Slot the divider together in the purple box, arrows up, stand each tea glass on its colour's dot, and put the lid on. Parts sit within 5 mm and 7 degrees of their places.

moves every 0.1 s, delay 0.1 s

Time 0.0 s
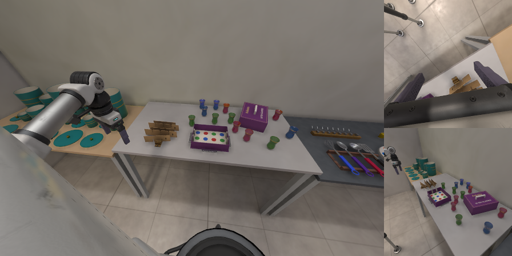C541 R422594344501600500413500549110e423555255

hold
B504501500
B516502500
B531504500
B546505500
B556507500
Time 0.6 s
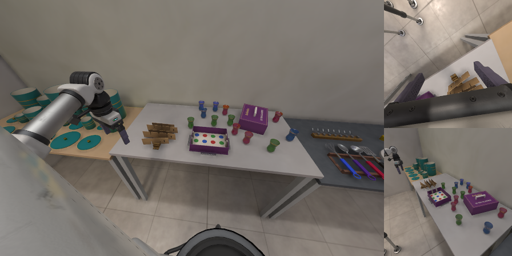C540 R422594344501600501413500549110e422555254

B562507501
B561508501
B555507501
B544506500
B530503500
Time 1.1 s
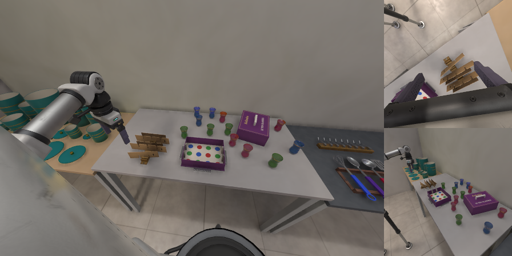C541 R422594343500600500413500549110e422555253

B514501500
hold
hold
hold
hold
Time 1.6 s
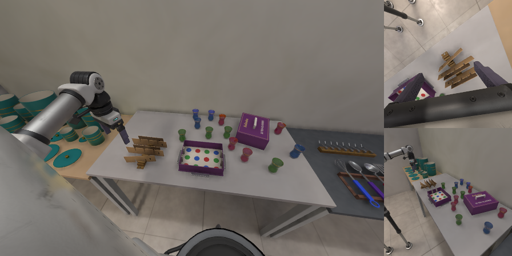C540 R422594344501600500413500549110e423555256

hold
hold
R501501502500503500500
R502503505500507500460e502495503
R504510509500512500460
R505516511500516500460
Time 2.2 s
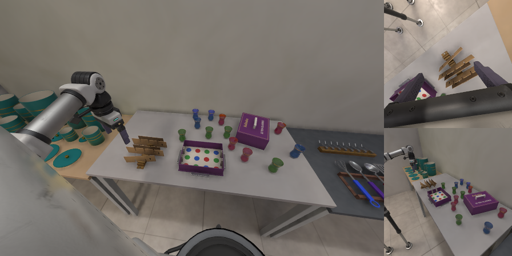C541 R422595345501600500415500553110e423555256

R506522513500518500500
R506523514500519500500
R506523514500520500460
R506523514500520500460
R506523515500520500460
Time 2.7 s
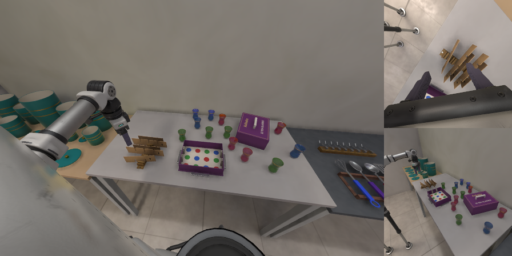C541 R425605351501600500435501576072e423559262

R506523514500520500460
R506522514500520500460
R506522514501520501460
R506523515501520501500
R506523514500520500500
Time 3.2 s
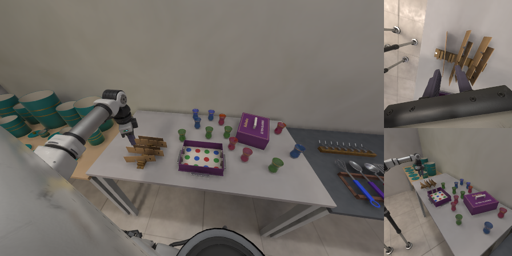C541 R428616358500600500465500594025e424566268

R506523515500520500500
R505523514500519500500
R506522513500519500500
R505519512500517500500
R504514510500513500500
